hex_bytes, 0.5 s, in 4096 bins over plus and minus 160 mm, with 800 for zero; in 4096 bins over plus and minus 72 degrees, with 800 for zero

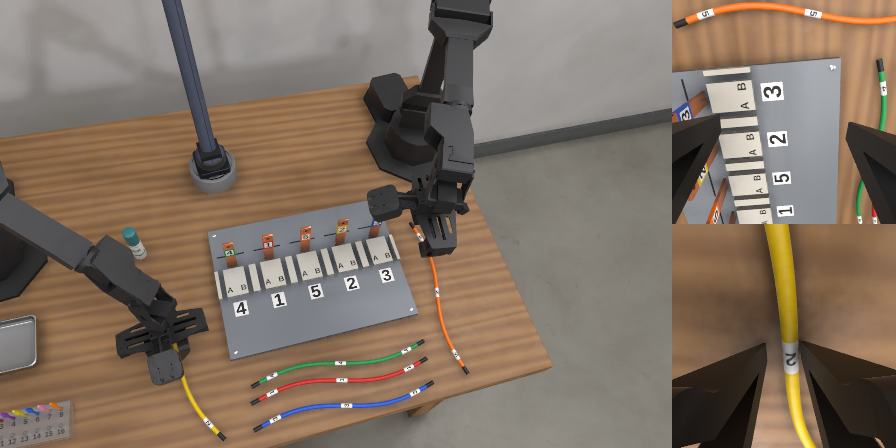R -223 985 257, 9 97 -24, 93 0 36, 18. L 212 804 433, -3 100 -3, 13 -2 -99, 66. Camera 999, 7 87 49, 100 -8 0

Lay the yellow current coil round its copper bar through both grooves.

8068157A780E81B7E5FFF8027FC800800800800000
